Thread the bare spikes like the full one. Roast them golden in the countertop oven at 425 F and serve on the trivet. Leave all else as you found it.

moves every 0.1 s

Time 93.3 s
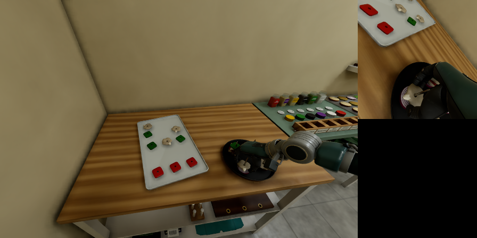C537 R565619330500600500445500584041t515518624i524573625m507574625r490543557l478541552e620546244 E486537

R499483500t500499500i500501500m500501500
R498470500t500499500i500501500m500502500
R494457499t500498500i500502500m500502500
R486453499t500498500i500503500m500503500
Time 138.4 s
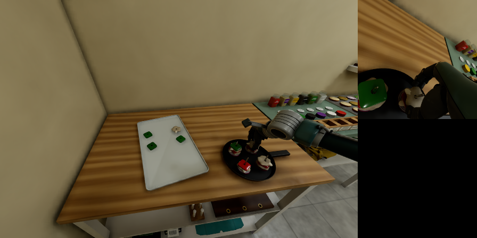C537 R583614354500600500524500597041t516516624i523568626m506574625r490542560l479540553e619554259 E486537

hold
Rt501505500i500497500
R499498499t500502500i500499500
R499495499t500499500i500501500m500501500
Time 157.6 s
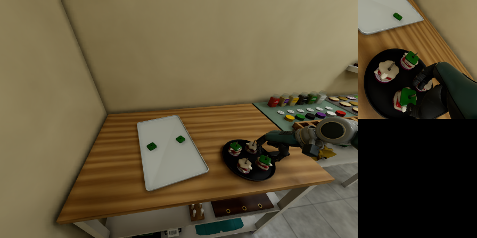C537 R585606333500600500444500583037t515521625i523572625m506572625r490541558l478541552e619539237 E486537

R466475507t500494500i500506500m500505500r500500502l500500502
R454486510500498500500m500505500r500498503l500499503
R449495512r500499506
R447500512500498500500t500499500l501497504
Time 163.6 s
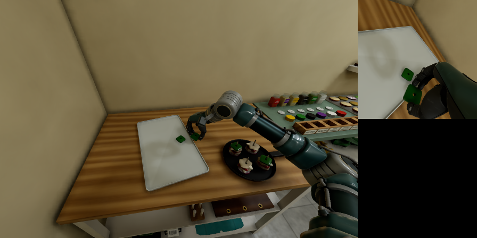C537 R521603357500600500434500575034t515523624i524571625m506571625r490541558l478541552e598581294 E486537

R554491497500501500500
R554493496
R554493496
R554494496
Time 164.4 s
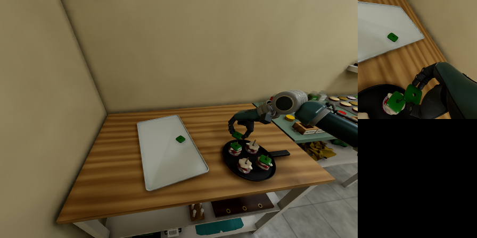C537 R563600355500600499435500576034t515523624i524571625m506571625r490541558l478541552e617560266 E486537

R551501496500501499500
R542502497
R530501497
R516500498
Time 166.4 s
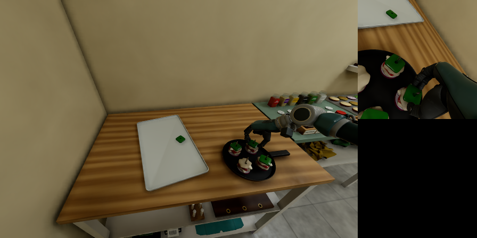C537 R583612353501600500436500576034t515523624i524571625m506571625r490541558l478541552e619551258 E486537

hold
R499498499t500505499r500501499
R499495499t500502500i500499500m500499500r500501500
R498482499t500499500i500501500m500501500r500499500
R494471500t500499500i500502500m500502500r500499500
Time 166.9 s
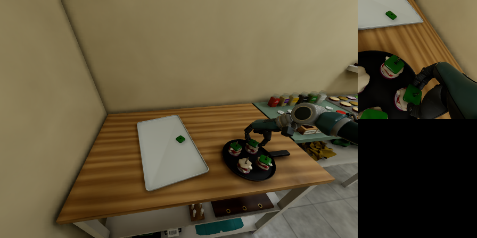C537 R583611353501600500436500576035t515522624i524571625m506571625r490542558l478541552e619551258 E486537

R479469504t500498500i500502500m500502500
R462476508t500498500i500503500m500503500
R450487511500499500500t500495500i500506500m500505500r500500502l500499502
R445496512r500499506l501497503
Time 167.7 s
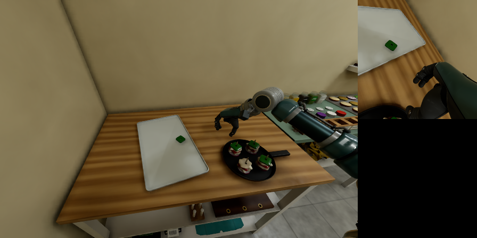C537 R548601362500600500434500575048t515516624i524578625m507578625r490540564l478539557e610572280 E486537

R445512511500499500500r500500502l501500502
R445513511
R445514511
R445514511501499500500
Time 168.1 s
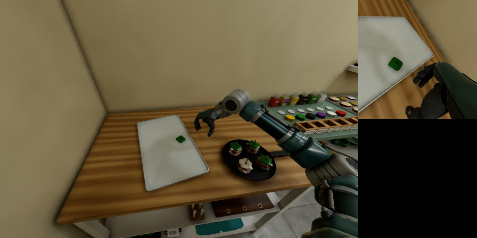C537 R526607367500600499434501575048t515515624i524578625m507578625r490540566l479539559e597582294 E486537

R446513511
R449512511
R457511508
R468508505501499500500
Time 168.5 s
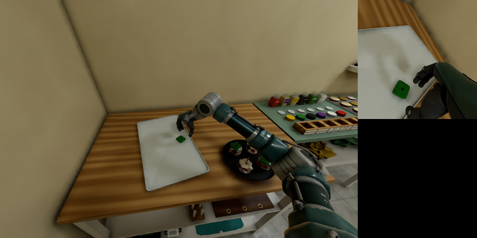C537 R507612372500600500433501574048t515515624i524578625m507578625r490540566l479539559e582588305 E486537

R483504502
hold
R499499499
R499499499500500500500
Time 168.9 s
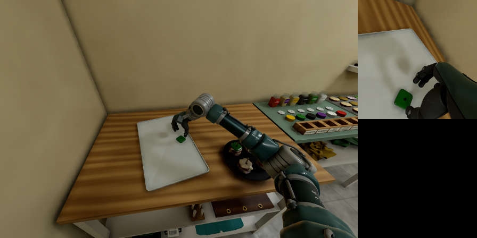C537 R501614373500600500432500574048t515515624i524578625m507578625r490540566l479539559e579589306 E486537

R499499499
R499501498
R499510497
R499520496
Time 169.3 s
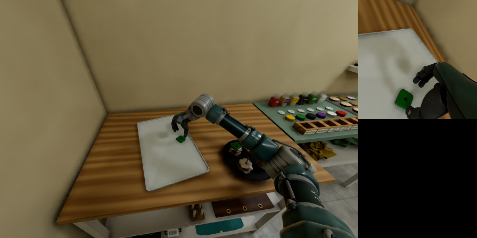C537 R501614373500600500432500574048t515515624i524578625m507578625r490540566l479539559e579589306 E486537

R499524496
R499520497e503504496
R500512498e502502498
hold
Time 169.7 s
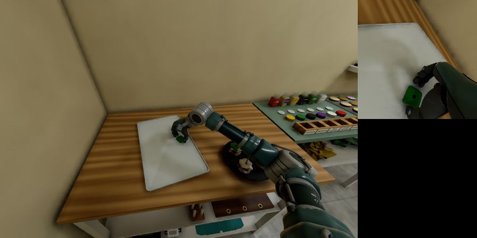C537 R501623372500600500432500574048t515515624i524578625m507578625r490540566l479539559e580592304 E486537

R500502499
hold
Rt500503500i500497500m500498500
R500500499t500505500i500495500m500496500
R500499499m500496500
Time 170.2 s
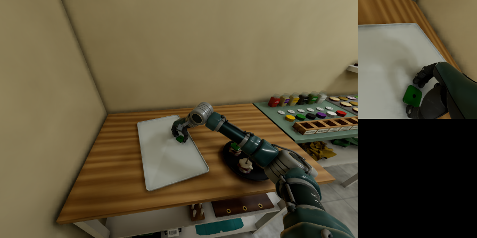C537 R501622372500600500432500574045t515517624i524577625m507576625r490540566l479539559e580592305 E486537

Rt500505500i500495500m500496500
Rt500504500i500495500m500496500
Rt500504500i500495500m500496500
Rt500499500i500495500m500501500
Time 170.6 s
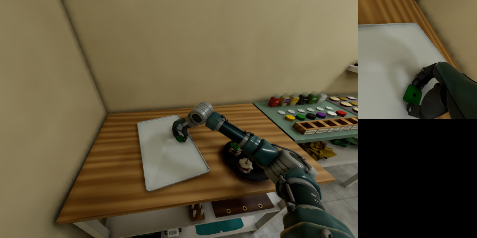C537 R501622372500600500432500574036t515521625i524572626m507572625r490540566l479539559e580592304 E486537

Rt500504500i499499500m500499500
Rt501508498i499498499m500498499r500500498l500500498
Rr500500497
Rt501509498i500496499m500496499l501500497
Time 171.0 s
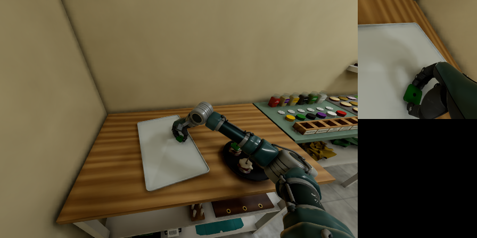C537 R501622372500600500432500574035t515523624i524572625m507572625r490540564l479539558e580592304 E486537

R499498499t500507499i500495499r500500497
R499495498r500500497l501500498
R500484498l500500498
R503474497t501507499r500500497l500500498
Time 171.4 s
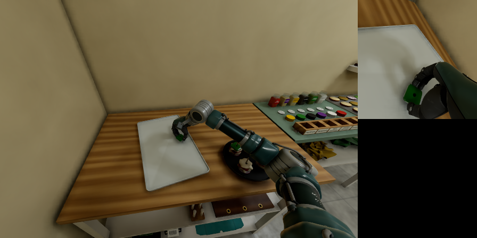C537 R501620372500600500432500574034t515523624i524571625m507571625r490540561l479540555e580591305 E486537

R514469490
R526470482r500501498l500501498
R537477476
R541484473
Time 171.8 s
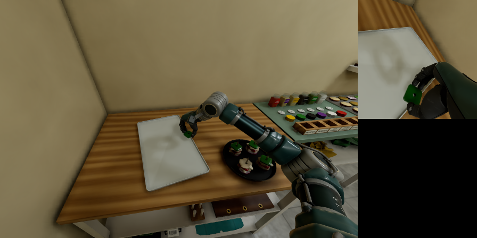C537 R513608365500600500432500574034t515523624i524571625m507571625r491541558l479540553e589585301 E486537

R542488471r499501499l500501499
R542488471499501500500
R542488472
R542487472
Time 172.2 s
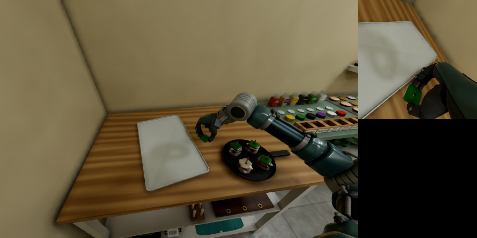C537 R528604355500600500433500574034t515523624i524571625m507571625r490541558l478541552e605578286 E486537

R542489472
R542491471
R543493471
R543495471
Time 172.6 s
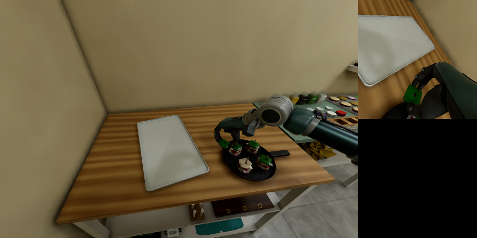C537 R547600342500600500433500574034t515523624i524571625m507571625r490541558l478541552e617560266 E486537

R542497472e511442444
R540499473
R533500478
R524501484
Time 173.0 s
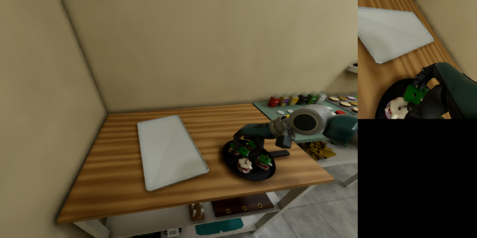C537 R563600332500600500433500574034t515523624i524571625m507571625r490541558l478541552e619540247 E486537

R512501491
hold
hold
R499500499
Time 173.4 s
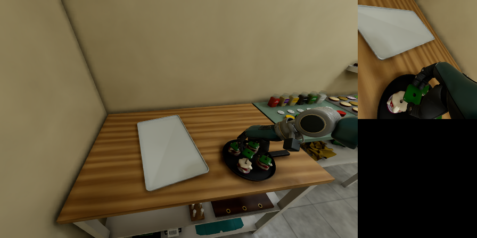C537 R565600331500600500433500574034t515523624i524571625m507571625r490541558l478541552e619538243 E486537

R500501499
R500504498
R500508497
R500511496
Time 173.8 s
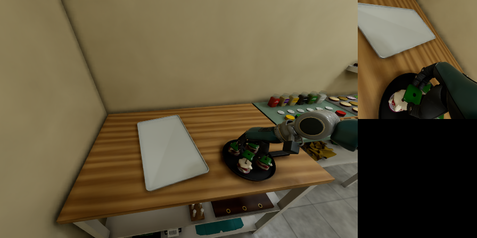C537 R565602330500600499433501574034t515523624i524571625m507571625r490541558l478541552e619538243 E486537

R500511497
R499511498
R499511500
R499515500
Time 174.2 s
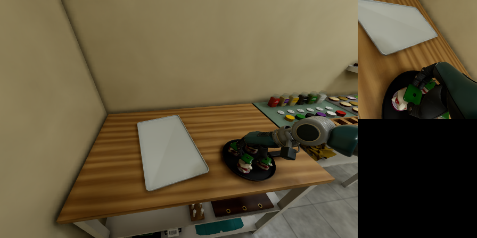C537 R565608330500600500433501574034t515523624i524571625m507571625r490541558l478541552e619538244 E486537

R499517499
R499512499
hold
hold
hold
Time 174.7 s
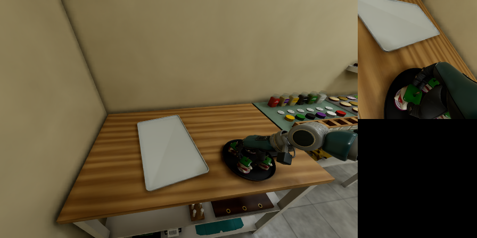C537 R565612330500600500433501574034t515523624i524571625m507571625r490541558l478541552e619539245 E486537

R499498499t500504500i500498500m500498500
R499495499t501500500i500499500m500499500
R499484500t500499500i500501500m500501500
R499473502500501500500t500498500i500502500m500502500
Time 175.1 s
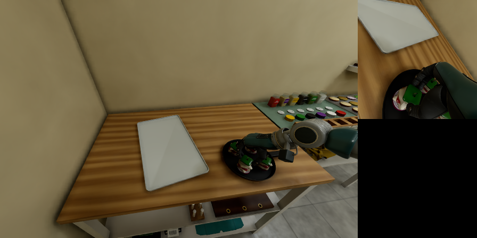C537 R565609330501600500433501574036t516521625i524571625m507571625r490541558l478541552e619538244 E486537

R504469514500505500500t500498500i500503500m500503500
R511473528500509500500t500495500i500505500m500505500r500500502l500499502
R516485541500513500500i500505500m500505500r500499504
R518495547500515500500l501497503
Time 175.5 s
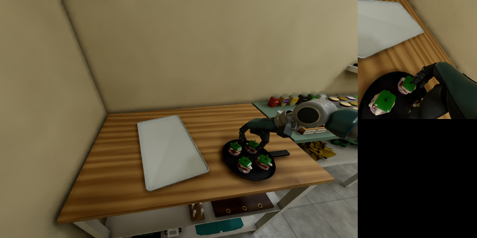C537 R571599343500600499444501583046t515517625i524577625m507577625r490540560l478540554e619541249 E486537

R519500550500516500500i499502500l501498503
R519500550501517499500r500500502l501499503
R519500549501516499500r500500502
R518500546501515499500r500500502l500500502
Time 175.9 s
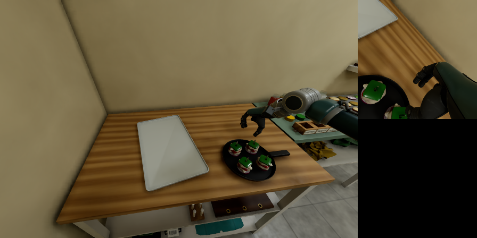C537 R579599363500600499464500593047t515516624i523578625m507578625r490540563l479539557e618556263 E486537

R514500538500513499500r500500502l500500502
R510499528500510499500r500500502
R505498515501505499500r500500502
Rl500500501
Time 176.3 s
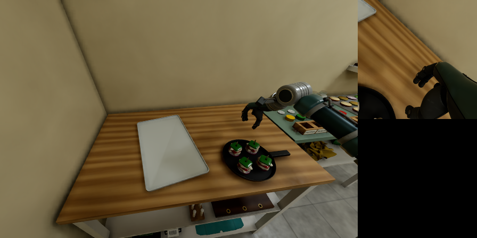C537 R583599373500600499475501597047t515516624i523578625m507578625r490540565l478539559e614567273 E486537

hold
R499500498
hold
R499497499
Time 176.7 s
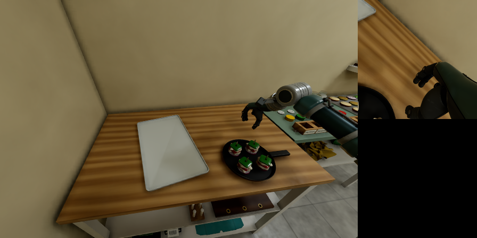C537 R583599373500600500475500597047t515516624i523578625m507578625r490540566l478539560e614567273 E486537

R499492499e500492500
R499487499e500486500
R499482499e500481500
R499478498e500480500
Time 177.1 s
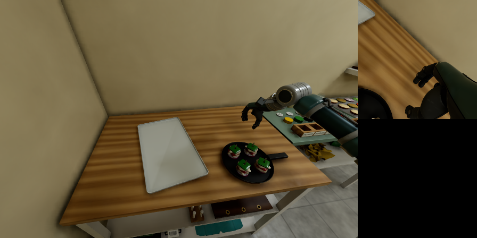C537 R583599373500600500475500597047t515516624i523578625m507578625r490540566l478539560e614567273 E486537

R499474499e500478501
R499474499e499481501
R499475499e499481501
R499476498e500479500
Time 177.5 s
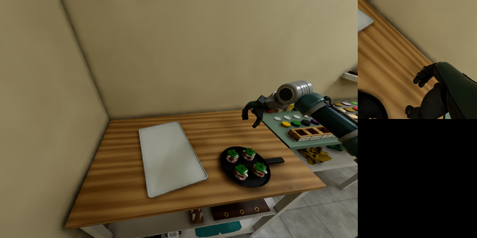C537 R583597373500600500475500597047t515516624i523578625m507578625r490540566l478539560e614568273 E486537

R499479498e500480500
R499479499e500481500
R499480499e499481500
R499477499e500479500
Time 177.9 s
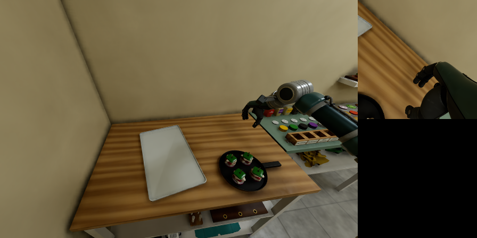C537 R583597373500600500475500597047t515516624i523578625m507578625r490540566l478539560e614568273 E486537

R499480498e500480500
R499480498e500481500
R499481498e500481500
R499480499e500481500
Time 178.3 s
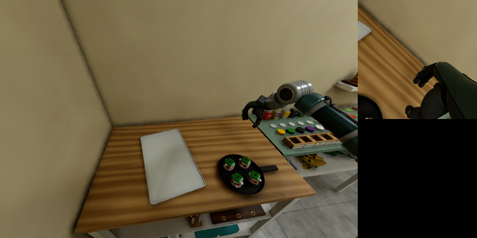C537 R583597373500600500475500597047t515516624i523578625m507578625r490540566l478539560e614568273 E486537

R499481499e500482500
R499481499e499483500
R499479499e500480500
R499479498e500480500
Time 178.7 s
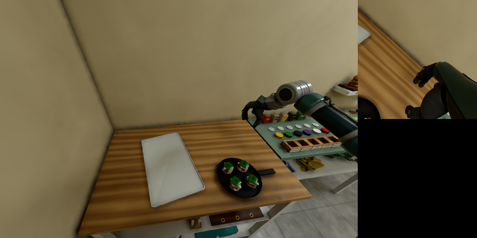C537 R583597373500600500475500597047t515516624i523578625m507578625r490540566l478539560e614567273 E486537

R499479498e500482500
R499481498e500483500
R499482499e499483501
R499479499e499480501
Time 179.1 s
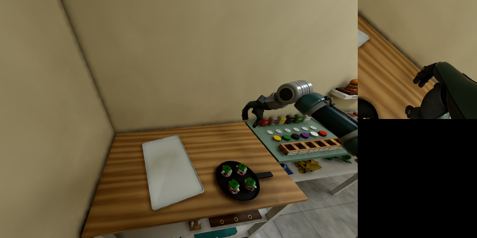C537 R583597373500600500475500597047t515516624i523578625m507578625r490540566l478539560e614567273 E486537

R499477499e500477500
R499477498e500478500
R499478498e500480500
R499480498e500480500
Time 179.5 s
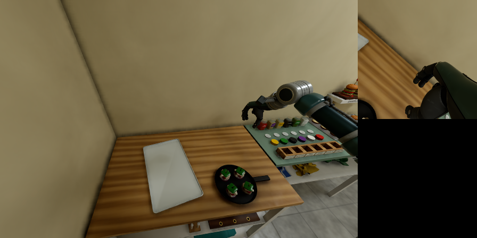C537 R583597373500600500475500597047t515516624i523578625m507578625r490540566l478539560e614568273 E486537

R499483499e500479500
R499488499e500484499
R499493499e500492500
hold
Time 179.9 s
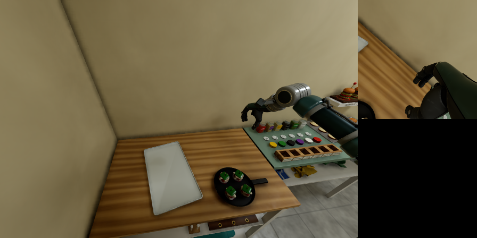C537 R583599373500600500475500597047t515516624i523578625m507578625r490540566l478539560e614567273 E486537

hold
hold
hold
B498499499
R499499498 B490494491
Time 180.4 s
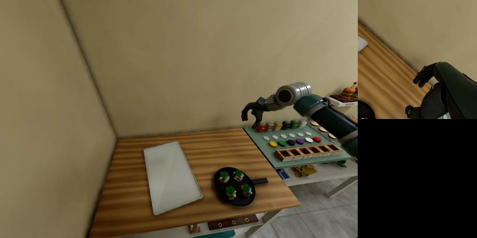C537 R583599373500600500475500597047t515516624i523578625m507578625r490540566l478539560e614567273 E486537

B477486479
B464479467
B459476463
B463479467
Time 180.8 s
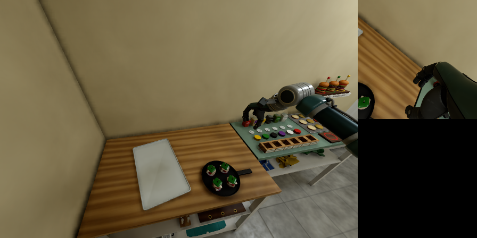C537 R584599372501600500475500597047t515516624i523578625m507578625r490540566l478539560e615565271 E486537

B477487479
hold
hold
hold
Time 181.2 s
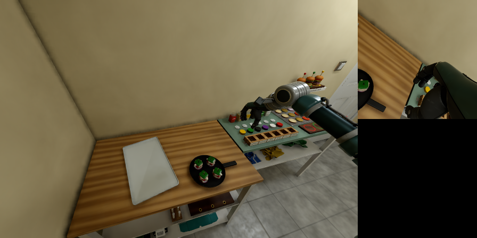C537 R581599374500600500475500597047t515516624i523578625m507578625r490540566l478539560e612567275 E486537

hold
hold
hold
hold
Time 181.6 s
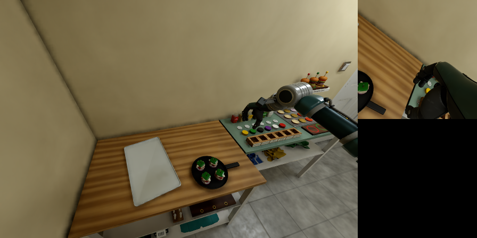C537 R583599373500600500475500597047t515516624i523578625m507578625r490540566l478539560e614566273 E486537

hold
hold
hold
R499514498
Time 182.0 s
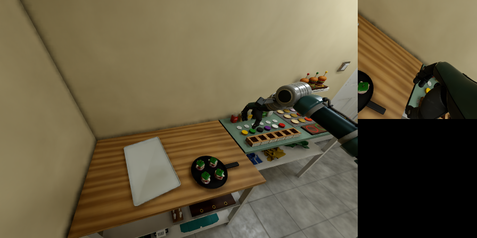C537 R583599373500600500475500597047t515516624i523578625m507578625r490540566l478539560e614567273 E486537

R500530497
R500545497
R500551498
R499557498
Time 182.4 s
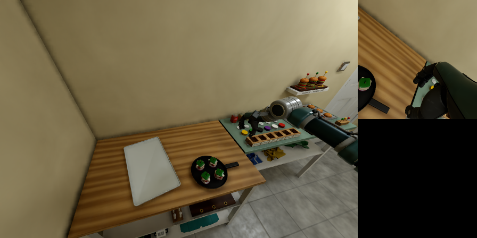C537 R583615373500600499475501597047t515516624i523578625m507578625r490540566l478539560e614568271 E486537

R498557498
R498557498
R498556498
R499556498
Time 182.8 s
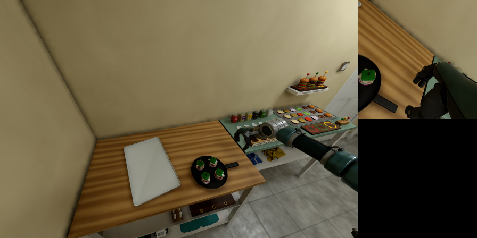C537 R583639373500600499475501597047t515516624i523578625m507578625r490540566l478539560e613575272 E486537

R499553497
R499544497
R499532498
R499517498500500500500
